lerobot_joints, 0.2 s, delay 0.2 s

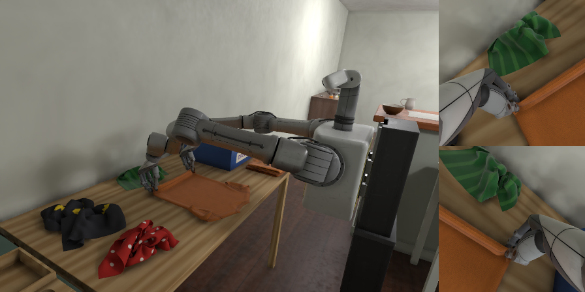R joints 80 33 -77 45 -97 67 -152, 778 -132 814, -34 -1 -94, 94 1 -34, 0, tips 17 41 134, 25 55 135, 6 53 136, -11 51 132. L joints 96 36 -113 73 98 -48 56, 775 155 814, -34 0 -94, -94 -1 34, 0, tips 17 -41 135, 26 -57 136, 5 -55 136, -11 -52 132. Torso joints 627. Base. Camera -65 1065 1426, 47 -83 -31, -86 -51 7
{"right_j1.pos": 80.1, "right_j2.pos": 33.2, "right_j3.pos": -77.0, "right_j4.pos": 44.7, "right_j5.pos": -96.8, "right_j6.pos": 67.0, "right_j7.pos": -152.0, "right_grip.pos": 0, "right_thumb_x.pos": 17.0, "right_thumb_y.pos": 41.4, "right_thumb_z.pos": 134.4, "right_index_x.pos": 24.6, "right_index_y.pos": 54.8, "right_index_z.pos": 135.5, "right_middle_x.pos": 6.4, "right_middle_y.pos": 53.5, "right_middle_z.pos": 136.3, "right_ring_x.pos": -11.1, "right_ring_y.pos": 51.4, "right_ring_z.pos": 131.7, "left_j1.pos": 95.8, "left_j2.pos": 36.5, "left_j3.pos": -113.0, "left_j4.pos": 72.9, "left_j5.pos": 97.9, "left_j6.pos": -47.7, "left_j7.pos": 55.8, "left_grip.pos": 0, "left_thumb_x.pos": 16.9, "left_thumb_y.pos": -41.1, "left_thumb_z.pos": 135.0, "left_index_x.pos": 25.6, "left_index_y.pos": -56.5, "left_index_z.pos": 136.1, "left_middle_x.pos": 4.6, "left_middle_y.pos": -55.3, "left_middle_z.pos": 136.3, "left_ring_x.pos": -11.1, "left_ring_y.pos": -51.6, "left_ring_z.pos": 131.5, "t1.pos": 626.7, "forward.pos": 0.0, "left.pos": 0.0, "turn_left.pos": 0.0}

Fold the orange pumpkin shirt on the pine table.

{"right_j1.pos": 80.1, "right_j2.pos": 33.2, "right_j3.pos": -77.0, "right_j4.pos": 44.7, "right_j5.pos": -96.8, "right_j6.pos": 67.0, "right_j7.pos": -152.0, "right_grip.pos": 47, "right_thumb_x.pos": 12.2, "right_thumb_y.pos": 12.2, "right_thumb_z.pos": 134.1, "right_index_x.pos": 25.8, "right_index_y.pos": 87.9, "right_index_z.pos": 135.5, "right_middle_x.pos": 6.3, "right_middle_y.pos": 84.6, "right_middle_z.pos": 136.2, "right_ring_x.pos": -11.3, "right_ring_y.pos": 84.4, "right_ring_z.pos": 132.2, "left_j1.pos": 95.8, "left_j2.pos": 36.4, "left_j3.pos": -113.0, "left_j4.pos": 72.9, "left_j5.pos": 98.0, "left_j6.pos": -47.8, "left_j7.pos": 55.8, "left_grip.pos": 47, "left_thumb_x.pos": 12.0, "left_thumb_y.pos": -12.4, "left_thumb_z.pos": 134.7, "left_index_x.pos": 25.0, "left_index_y.pos": -87.4, "left_index_z.pos": 136.0, "left_middle_x.pos": 6.3, "left_middle_y.pos": -85.4, "left_middle_z.pos": 136.4, "left_ring_x.pos": -11.1, "left_ring_y.pos": -85.7, "left_ring_z.pos": 132.7, "t1.pos": 626.7, "forward.pos": 0.0, "left.pos": 0.0, "turn_left.pos": 0.0}
